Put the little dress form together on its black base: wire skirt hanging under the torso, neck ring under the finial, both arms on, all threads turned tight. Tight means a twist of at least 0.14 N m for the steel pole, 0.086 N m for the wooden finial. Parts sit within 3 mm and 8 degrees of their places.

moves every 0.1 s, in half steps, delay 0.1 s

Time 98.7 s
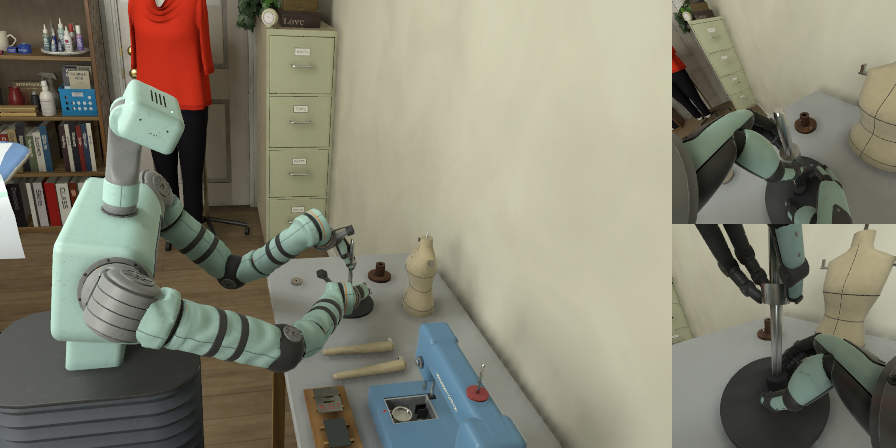C525 R519705572474570567588488547046t514510605i518569605m504569605e482666465 L519679573554584500501499400029t513482604i518440605m503440605e441689569

L498500499t500498500m500502500
Rm498497500 L499502497503498499500t500495500i500504500m500505500e498504493
Rt493502499 L499500497m500505500e497504489
L498498499500500500500t500496500i500504500m500505500e499502491
Lt500501500i500502500m500500499e501500496
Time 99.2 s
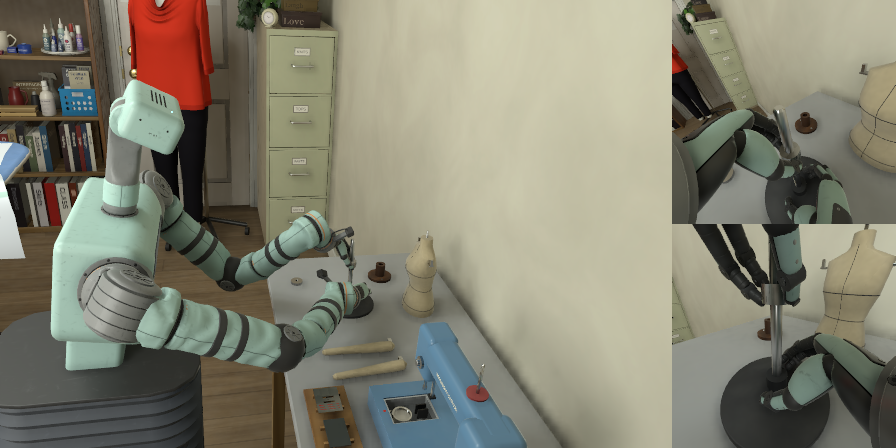C525 R519705572474570567588488547046t513510604i518569605m504569605e482666465 L519679573555584501502500400023t513479605i518443605m503444606e440689568

L500498500500508500500t500495499m500502499
L503498505500544500500t500490498i500505499m500503499
R498506499 L502498507500584500500t501486496i499507498m500505498
L501500509500604500500e444466663
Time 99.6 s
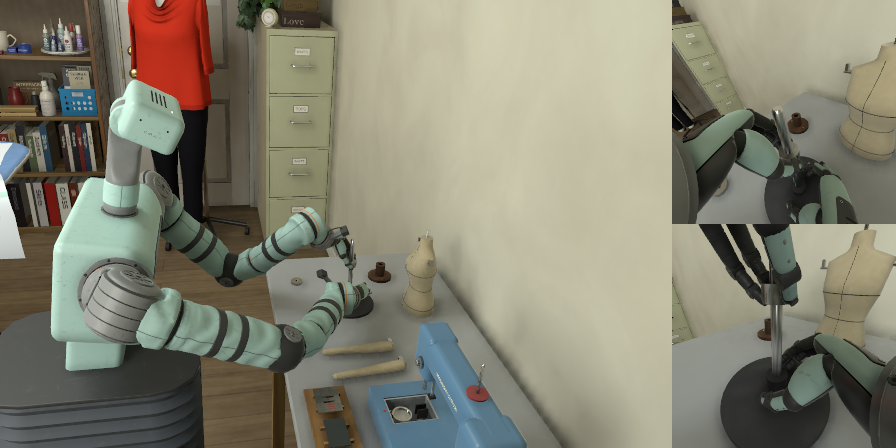C525 R519705572474570567588488547046t513510604i518569605m503569605e482666465 L519679573553584489479500402021t513477604i518444605m503444605e438690574

R498508499t494502500 L501500509499608502500t501487496i500507498m501507498
L502500507497608501500t500487496i500507498
L504498506497608501500t498487497m501506499
L507498504498606499500e500460538
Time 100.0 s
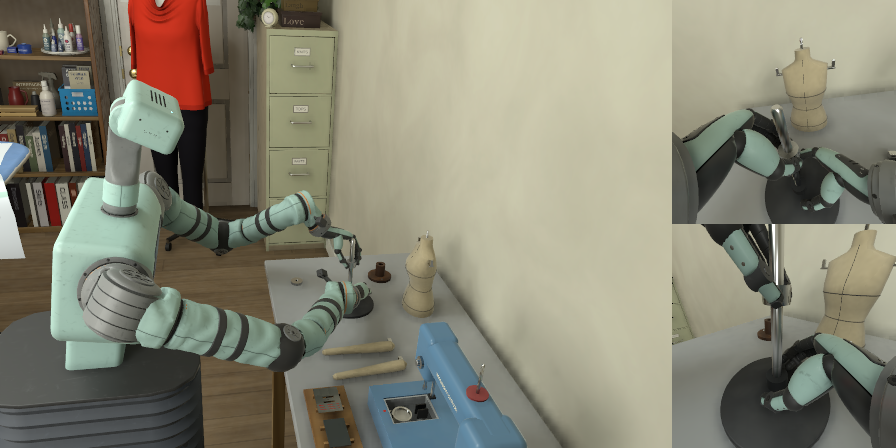C525 R519705572474570567588489547046t513510605i518569605m503569605e482666465 L519680573528585455415499447020t515476604i518444605m504444605e427681603

L508498502496606499500e530462510
L508498502496606499500e559456492
L508498501498606499500e584444474
L507498498498606499500e602426457
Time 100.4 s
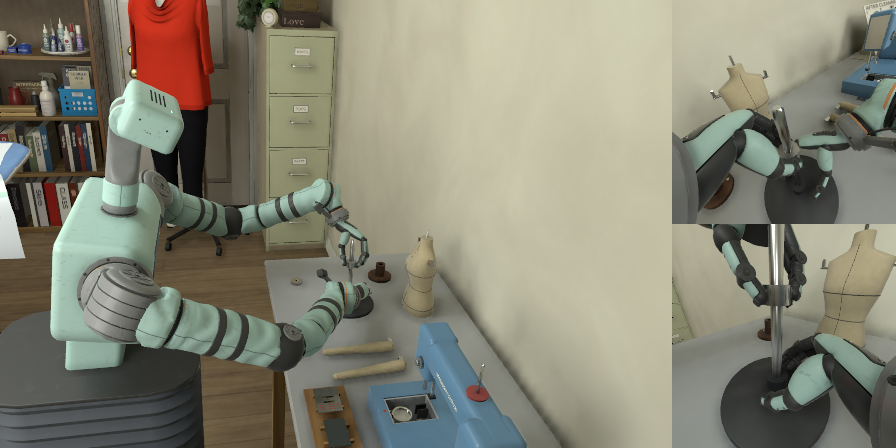C525 R519705572474570567588489547046t513510605i518569605m503569605e482666465 L519679573481584449406499533020t514476605i518444605m504444605e438668605

L508496496498600499500
R496508499 L503496497501562498500
Rm499498500 L501496498501522498500
hold
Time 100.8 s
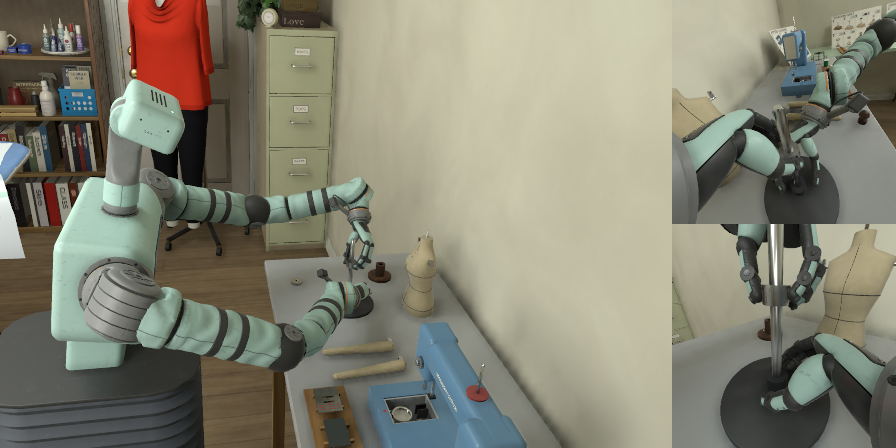C525 R519705572473570567588489547046t513510605i518569605m503569605e482666465 L519679573461584462431501572020t515477605i518445605m504445605e451657598

R496506499 Lt496486495
hold
Lt497490497i500505499m500504499
R496508499t495502499 Lt499497500i500502500m500501500
Lt500501500i500499500m500499500
Lt500501500i500499500m500499500
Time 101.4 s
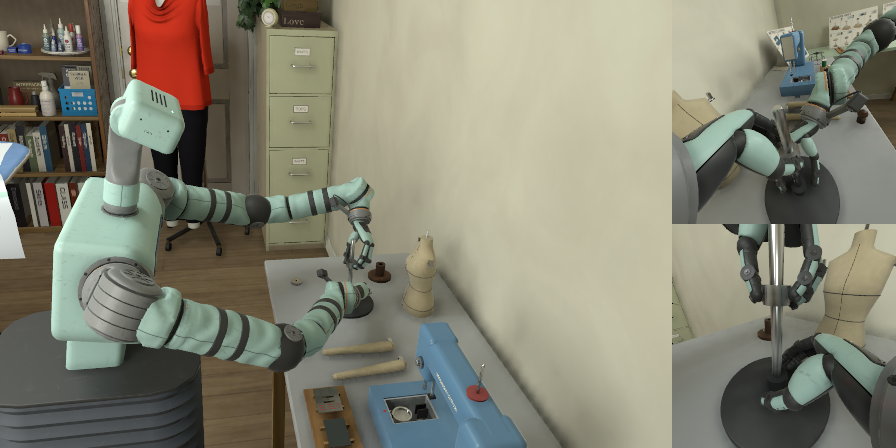C525 R519705572474570566588489547046t513510605i518569605m503569605e482666464 L519679573461584462431501573021t515478605i518444605m503445606e451657598

Rt495502500 Lt500501500i500498500m500498500
Lt500502500i500498500m500498500
Lt500502500i500498500m500497500
Lt500502500i500499500
Rm500497500 Lt499501500
Lt498501500
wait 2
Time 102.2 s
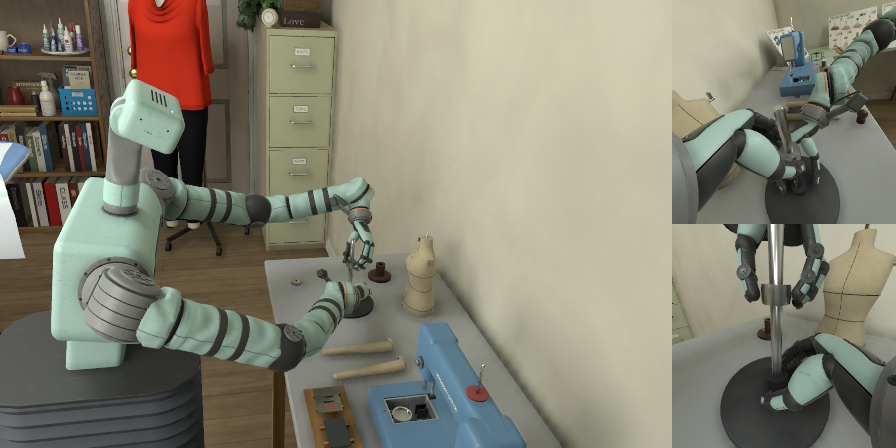C525 R519705572473570566588489547046t514510605i518569605m504569605e482666464 L519679573461584462432501573028t514481605i518441605m503440606e452656598

L498498499502494501500t499500499
Rm499497500 L497498503501458503500
L494498504499418502500t499500500
L491498503500400500500e401576548
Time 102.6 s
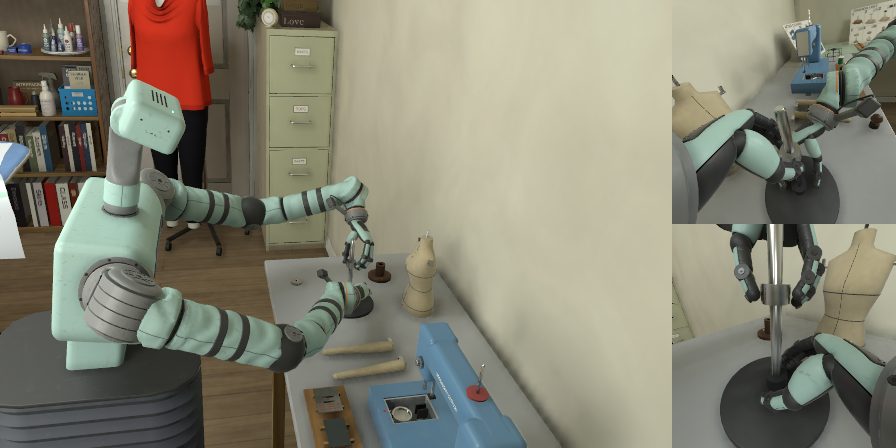C525 R519705572473570566588489547046t514510605i518569605m504569605e482666465 L520679573468584456417499556028t513481604i518441605m503440606e448660601

L489496503501398498500e409564534
Rm498497500 L490496499499398497500e428546521
L491498495498398499500e451536508
L492500493500398500500e481530488
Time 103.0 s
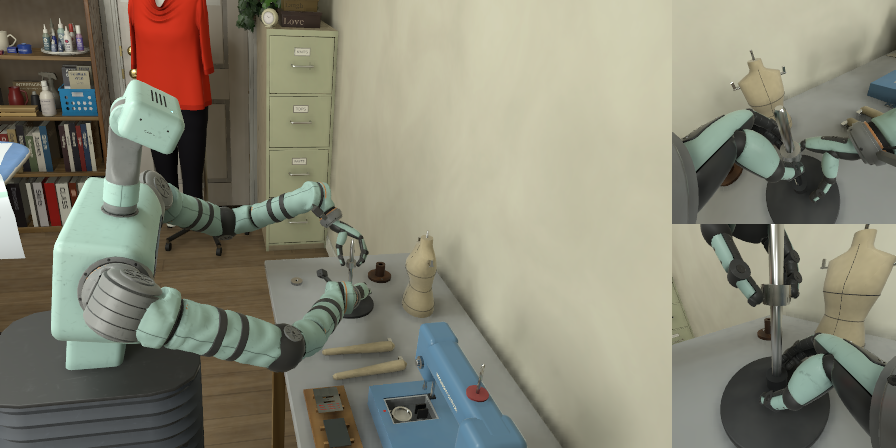C525 R519705572474570566588489547046t513510605i518569605m503569605e482666464 L519679574509584447402499482028t513481605i518441605m503440606e428673609

L494500494500398500500e509532465
R498508499 L496498492500398500500e537534438
L498496493500404500500
L498496493503440499500
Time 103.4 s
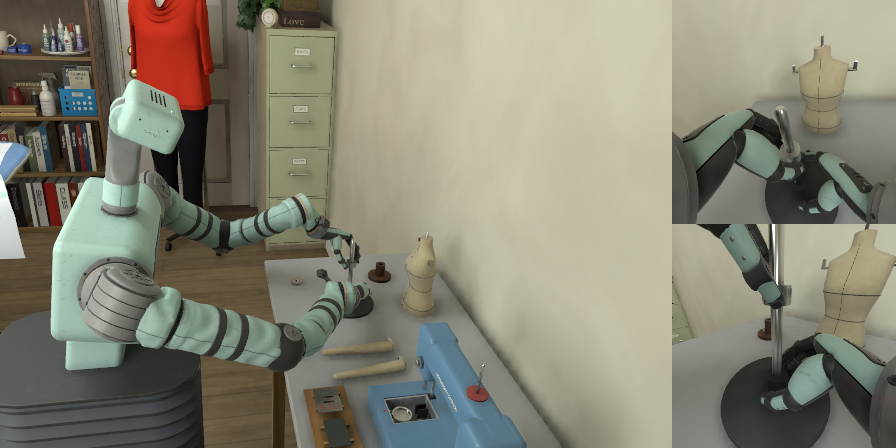C525 R519705572473570566588489547046t513510605i518569605m503569605e482666465 L518679573544584467441498419028t513481605i518441605m503440606e428680603

Rt495501499 L499498496504478501500
Rm499497500
hold
hold
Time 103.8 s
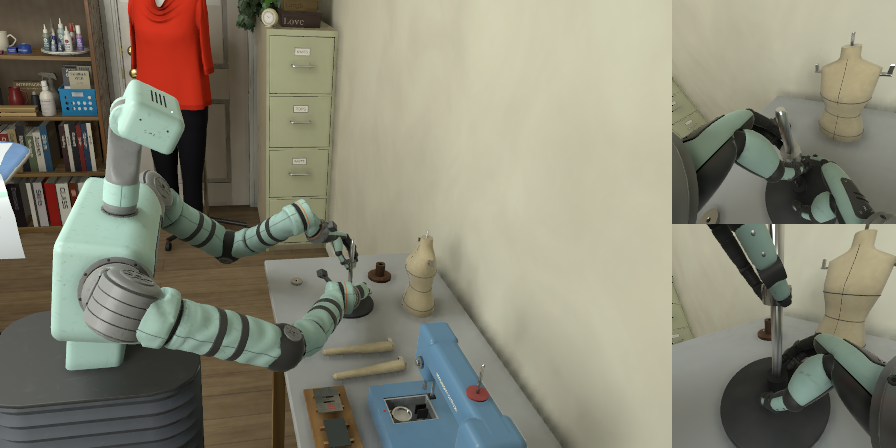C525 R519705572474570566588489547046t513510604i518569605m503569605e482666465 L518679573549584476457499410028t513481605i518441605m503440606e433683594

Rt495502500
L501498498
L501498496
L501500498
hold
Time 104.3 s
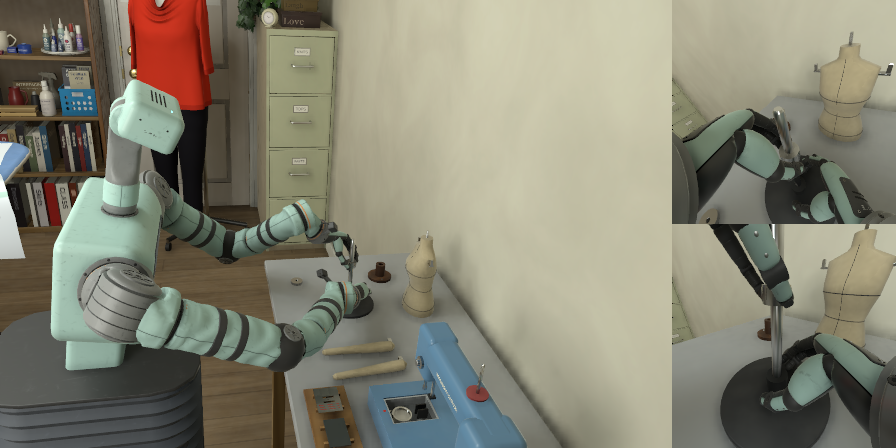C525 R519705572474570566588489547046t513510604i518569605m503569605e482666465 L519679573549584476457499410028t513481605i518441605m503440606e433683594

L500498500
hold
Lt500494500i500505500m500506500
Rt495502500
L500498500501500498500t500494500i500505500m500506500
Lt500498499i500501500m500502499
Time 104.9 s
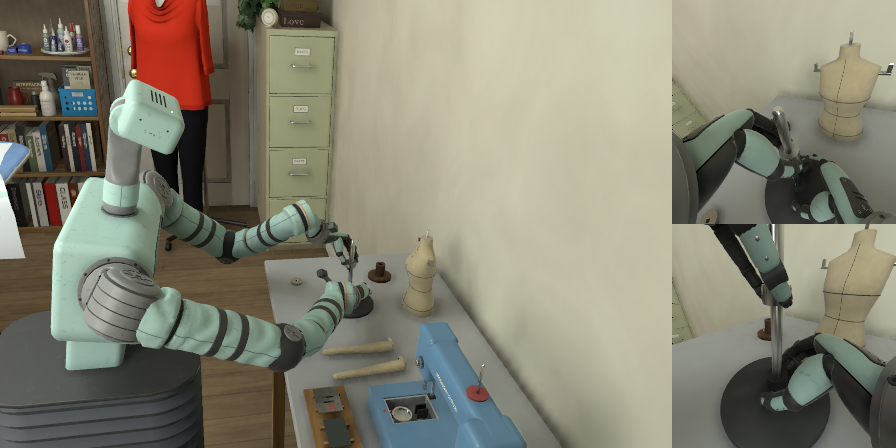C525 R519705572474570566588489547046t513510604i518569605m503569605e482666465 L519679573549584476457499410022t513478605i518443605m503443606e433683594

Lt500492498i500504499m500503498
Lt501487496i499507498m500505498
L500498500500522500500t501486496i499509497m500506498
L501498503499562502500t501486496
